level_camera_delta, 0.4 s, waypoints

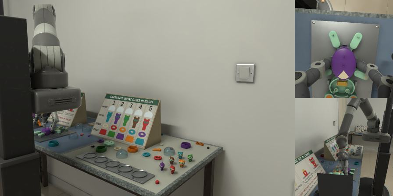R -591 389 1385, -10 98 -14, -80 0 60, 61, tips 0 -43 176, 30 111 167, 0 41 178, -30 111 167. Base. Camera 441, 0 15 99, 100 -1 0

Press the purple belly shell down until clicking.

R501490500500500500504t500499500i500512492m500502500r500511491 B500500500
